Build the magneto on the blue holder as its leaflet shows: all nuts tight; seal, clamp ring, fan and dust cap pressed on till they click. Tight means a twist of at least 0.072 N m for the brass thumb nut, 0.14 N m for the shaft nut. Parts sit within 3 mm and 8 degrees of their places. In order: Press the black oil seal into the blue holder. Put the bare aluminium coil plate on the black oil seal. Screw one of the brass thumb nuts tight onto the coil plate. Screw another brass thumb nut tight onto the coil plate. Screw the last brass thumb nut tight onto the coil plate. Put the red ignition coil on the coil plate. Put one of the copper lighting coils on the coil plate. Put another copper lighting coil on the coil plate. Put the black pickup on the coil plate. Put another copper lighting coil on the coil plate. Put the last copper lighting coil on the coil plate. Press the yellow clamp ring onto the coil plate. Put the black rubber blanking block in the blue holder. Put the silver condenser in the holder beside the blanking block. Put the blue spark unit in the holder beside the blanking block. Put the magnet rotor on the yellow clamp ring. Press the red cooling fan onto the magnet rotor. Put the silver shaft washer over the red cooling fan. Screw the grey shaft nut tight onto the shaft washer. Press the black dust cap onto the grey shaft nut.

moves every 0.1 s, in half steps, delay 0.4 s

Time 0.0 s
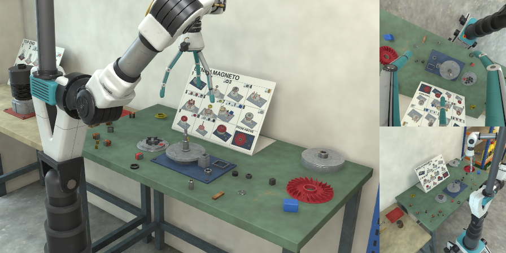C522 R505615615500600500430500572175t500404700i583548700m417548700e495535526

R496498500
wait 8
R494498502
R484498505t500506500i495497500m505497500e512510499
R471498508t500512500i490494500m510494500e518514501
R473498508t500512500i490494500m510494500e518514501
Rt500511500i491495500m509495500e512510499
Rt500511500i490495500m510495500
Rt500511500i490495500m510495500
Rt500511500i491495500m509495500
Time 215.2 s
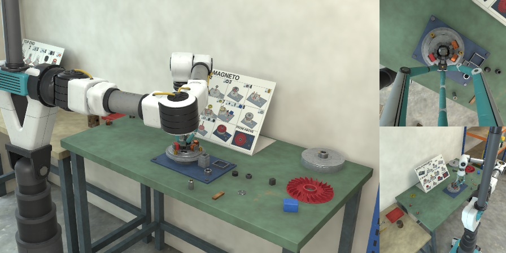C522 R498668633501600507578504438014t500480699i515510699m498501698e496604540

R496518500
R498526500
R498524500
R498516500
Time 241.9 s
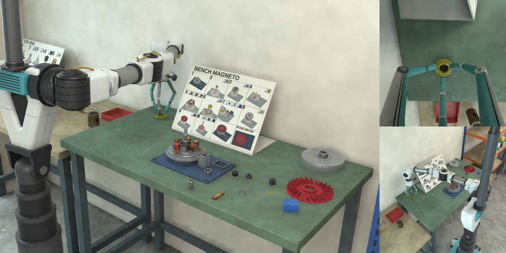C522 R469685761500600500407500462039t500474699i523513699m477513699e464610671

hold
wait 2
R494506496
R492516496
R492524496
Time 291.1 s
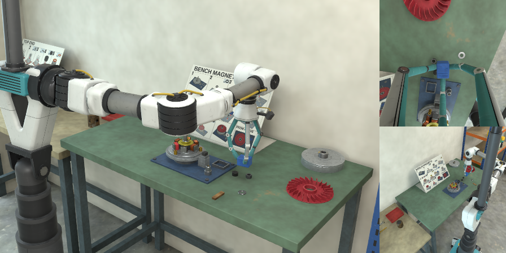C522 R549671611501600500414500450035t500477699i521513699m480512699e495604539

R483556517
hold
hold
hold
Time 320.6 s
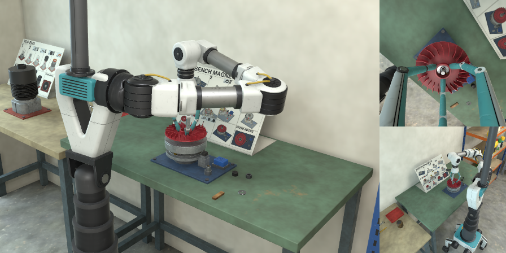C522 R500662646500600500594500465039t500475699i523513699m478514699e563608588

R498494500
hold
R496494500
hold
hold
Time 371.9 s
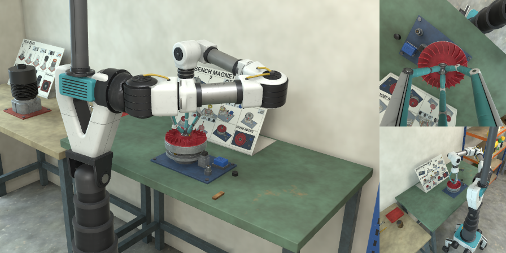C522 R500662646500600500416500555014t500486699i512507699m488506699e563602587

R496498498500360498500
R496498498500358498500
R496498498500356500500i500499499m500501499
R498498500500356500500m499501500
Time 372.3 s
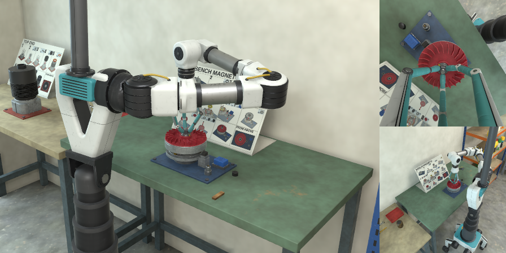C522 R500661646500600500404500527018t500484699i513508699m487507700e563603587

R498498500500356500500t500499500i501501500m498501500e501510490
R498498500500356498500i501501501
R496498500500356498500
R496498500500356500500e498504494
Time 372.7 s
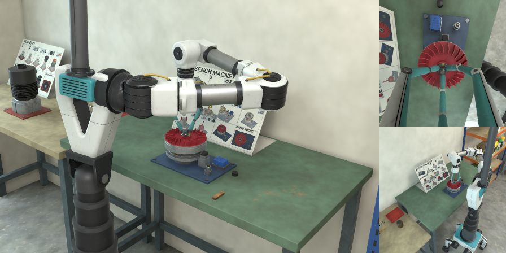C522 R500661646500600500421500438020t500483699i514508699m486508699e563605587

R496498500498356500500
R498498500500356500500t500499501
R496498498500356500500
R496498498500356500500
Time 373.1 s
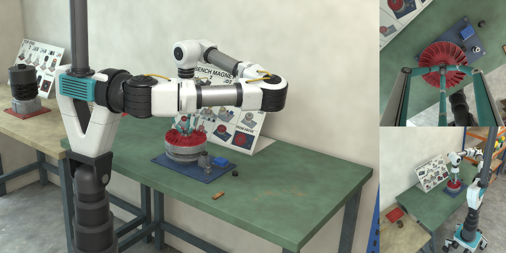C522 R500662646500600500483500401023t500482699i516509699m484509700e563606587

R496496500500356500500e500506492
R496498500500356500500
R498498500500356500500
R498498498500356500500
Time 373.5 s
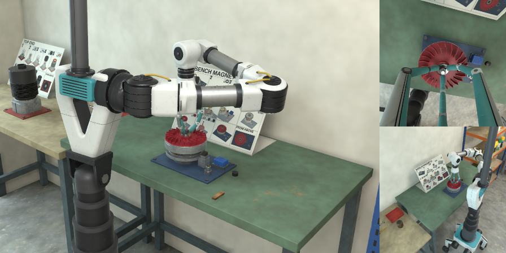C522 R500662646500600500563500422023t500481700i516509699m484509700e563607588

R498498500500356498500
R496498500500356498500e500506494
R496498500500356500500
R496498500498356500500
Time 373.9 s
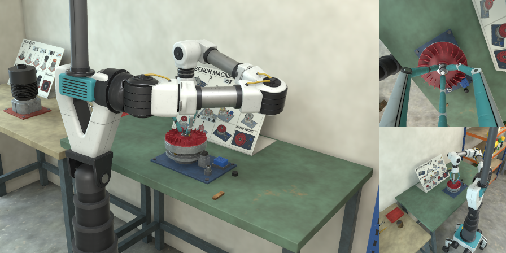C522 R500662646500600500600500496023t500481700i516509699m484509700e563608588

R498498500498356500500
R498498500500356500500e501506490
R498498500500364500500
R496498498500402500500
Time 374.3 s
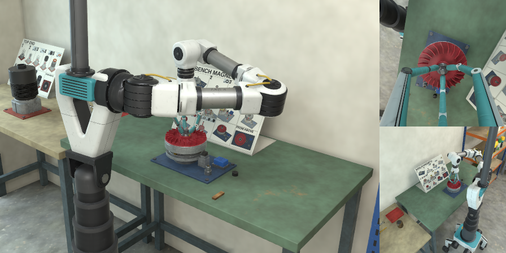C522 R500662646500600500561500579023t500481700i516509699m484509700e563610589

hold
R496498500
R496498500500496498500
hold
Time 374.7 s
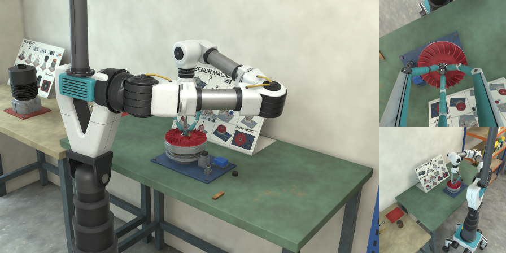C522 R500662646500600500493500600023t500481700i516509699m484509700e563611589

hold
R498498500500504500500t500506500i496498500m504497500
R498498500500508500500
R498498500500518500500t500506500i496498500m504497500
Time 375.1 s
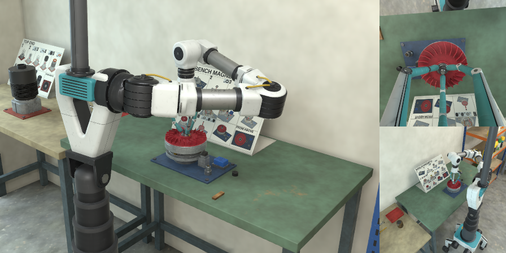C522 R500662646500600500470500595023t500481700i516509699m484509700e563611589

R496498500500534500500t500502499i499499499m501500499
R496498500500570500500t500509496i490494496m510495496
R496498500500606500500t500516494i481490492m518489492e503492486
R496498500502632500500t500521492i475487489m524485489
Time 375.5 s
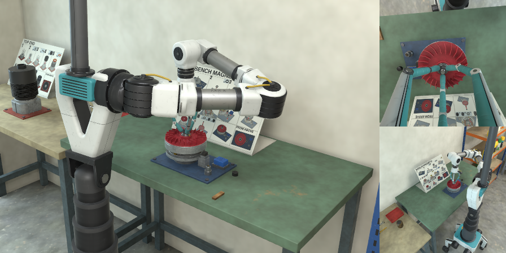C522 R500662646500600500472500596018t500485700i514508700m487507700e563611589

R496496500502642500500
R496496500502646500500t500519493
R498496502500648500500i476488490m522485490e501492490
R498496502500648500500
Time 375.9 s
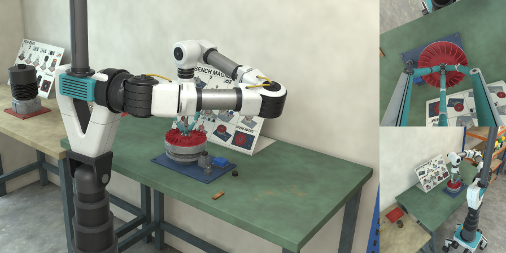C522 R500662646500600500506500600014t500487699i513506699m489508699e563611589

R498496502500648500500
R498496500502648500500i476489490
R498496500502648500500e501490484
R498496500500648500500
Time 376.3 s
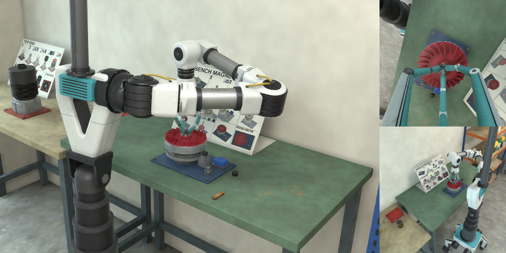C522 R500662646500600500579500562013t500487699i512506699m489507699e563610588

R498496500500648500500m522484489
R498496500500648500500
R498496500500646498500e503490488
R496496500500646498500
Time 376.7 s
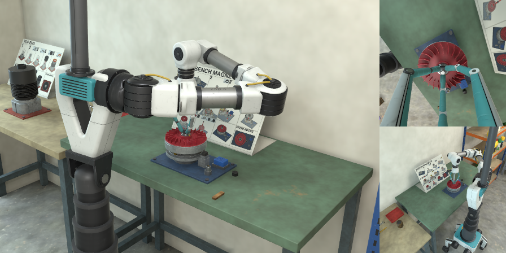C522 R500662646500600500595500469013t500487699i512506699m489507699e563608588

R496496500500646500500
R496496500500648500500
R498496498500648500500e501490486
R496496498500648500500
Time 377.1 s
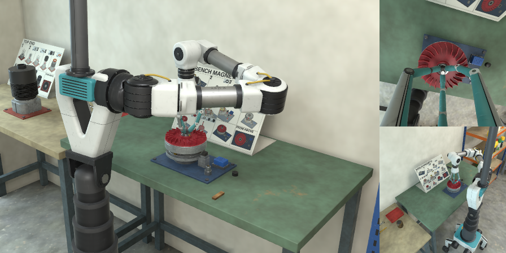C522 R500662646500600500548500412013t500487699i511506699m488506699e563607588

R496496498500648500500
R496496500500648500500i476489489
R496496500500642500500e501488488
R496496500500622498500t500513495i482494493m515488493
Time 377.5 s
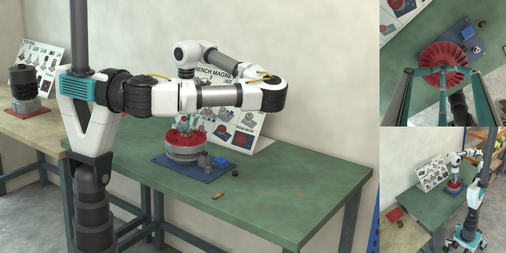C522 R500662646500600500454500411013t500488699i512506699m489507699e563605587

R496496498500598498500i481495493m514487493
R496496498500574500500t500515495i477496492m514483492
R496496498500556500500t500517494i473496490m515481491
R496496498500536500500t500519493i470496489m517478490
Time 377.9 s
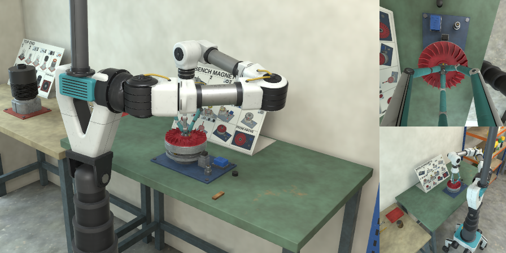C522 R500662646500600500403500476013t500487699i513505699m490508699e563603587

hold
Rm517478489
hold
hold
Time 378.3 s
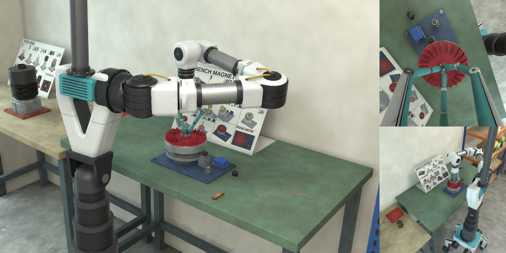C522 R500662646500600500402500519013t500487699i513505699m491509699e563603587

hold
R496496500500516500500i471496489m517477489
R496496500500532500500
R496496500500540500500
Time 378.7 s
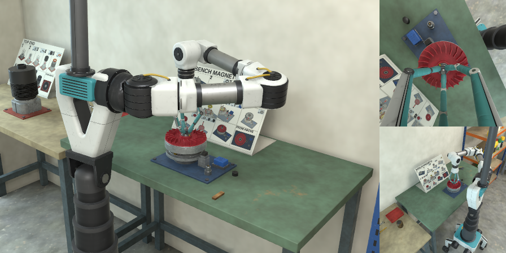C522 R500662646500600500403500523013t500487699i513505699m490508699e563603587

R496496500500538500500i470497488m516476489
R496496498500526500500
Ri469498488m516475489
hold
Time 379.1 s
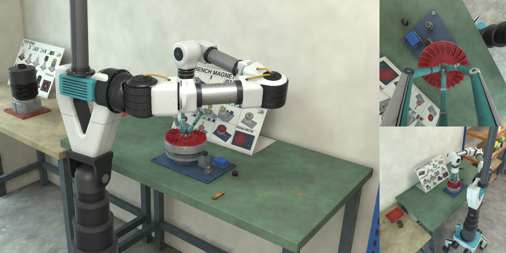C522 R500662646500600500405500530013t500487699i513505699m490508699e563603587

Ri469499489m515474489
hold
Rt501518493i469500488m515473488
Rt500509497i485497495m510489495
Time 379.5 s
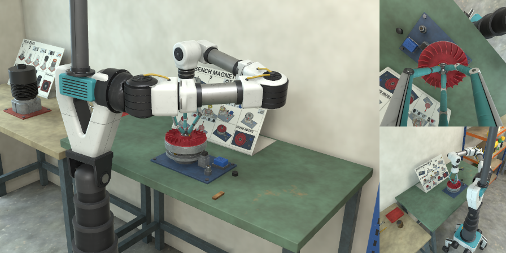C522 R500662646500600500411500545013t500487699i513505699m490509699e563603587

Rt500501500i500499500m501500500
R496496500t500499500i501501500m499500500
Rt500499500i501502500m498500500
Rt500498500i501502500m498500500
R496498500t500498500i502502500m498500500
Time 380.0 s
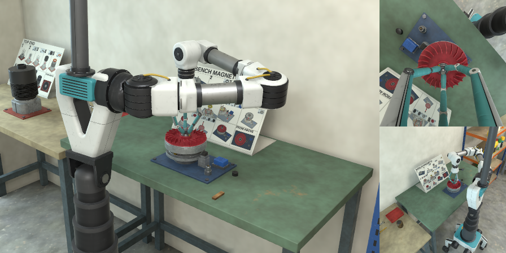C522 R500662646500600500411500545014t500487699i513505699m490509699e563603587

Rt500491500i506505500m492503500
Rt500490500i507506500m490503500
hold
Ri503503500
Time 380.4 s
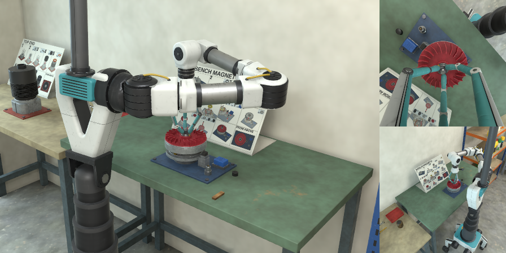C522 R500662646500600500411500546019t500484699i515506699m488510699e563603587

hold
Ri500501500
hold
hold
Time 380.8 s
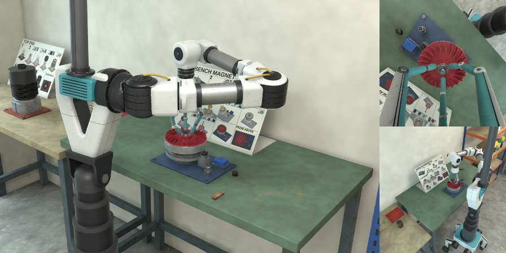C522 R500662646500600500411500546039t500474699i523513699m478513699e563603587

R498494500
R498492500
R500476496
R506450492
R527438480500502500500
R558446461500504500500
R590472441500506500500
